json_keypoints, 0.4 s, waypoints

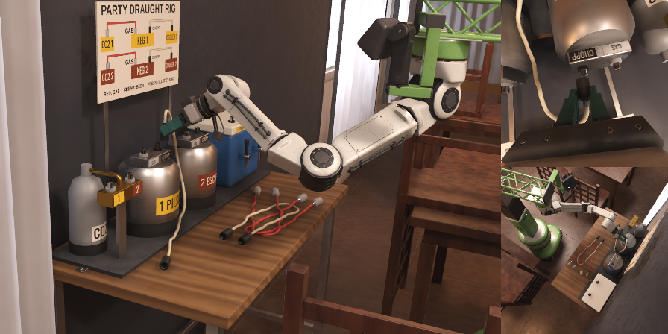R 1033 -1 293, 82 -11 -56, 17 98 6, 23. Camera 591 1581 696, 12 -95 -29, -99 -14 6
{"arm": {"points": [934.0, 12.2, 360.4, 1028.9, -22.2, 291.8, 1036.3, 20.5, 294.5]}}

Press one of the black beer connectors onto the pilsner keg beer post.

{"arm": {"points": [957.0, 4.2, 348.4, 1056.5, -17.2, 283.9, 1058.8, 2.7, 284.0]}}
